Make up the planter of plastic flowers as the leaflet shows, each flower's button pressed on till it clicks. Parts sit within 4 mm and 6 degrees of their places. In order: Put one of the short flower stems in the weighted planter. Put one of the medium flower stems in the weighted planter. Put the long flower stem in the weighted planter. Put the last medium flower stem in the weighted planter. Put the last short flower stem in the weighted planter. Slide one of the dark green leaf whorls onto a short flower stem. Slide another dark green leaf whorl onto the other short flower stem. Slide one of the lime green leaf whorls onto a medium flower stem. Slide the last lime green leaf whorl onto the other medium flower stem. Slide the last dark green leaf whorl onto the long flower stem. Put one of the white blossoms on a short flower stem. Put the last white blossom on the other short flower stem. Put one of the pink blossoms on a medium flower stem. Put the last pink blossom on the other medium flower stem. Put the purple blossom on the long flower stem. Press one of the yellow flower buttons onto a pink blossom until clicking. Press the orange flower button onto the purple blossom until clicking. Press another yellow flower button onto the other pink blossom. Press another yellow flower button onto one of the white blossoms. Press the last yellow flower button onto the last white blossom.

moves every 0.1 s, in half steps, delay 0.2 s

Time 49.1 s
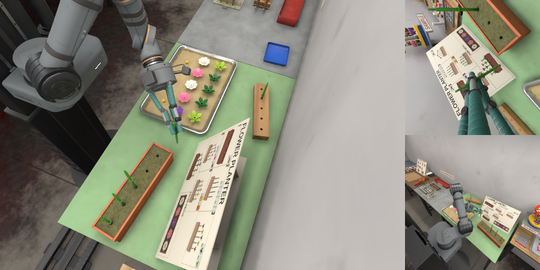C562 R477670343528550418439575525013e442577392

R425500448500538500500
R431500447500536500500
R443506444499528502500
R464512443499518502500
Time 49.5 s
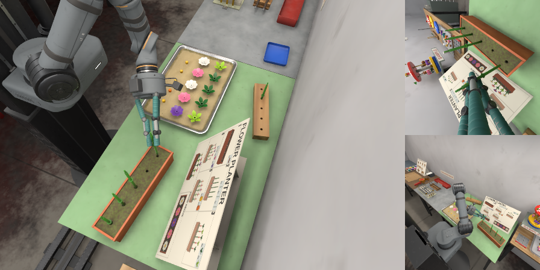C562 R463669333507550414447575540013e443576389

R482512457498508499500e490516461
R493508474
R497504489
R501502498
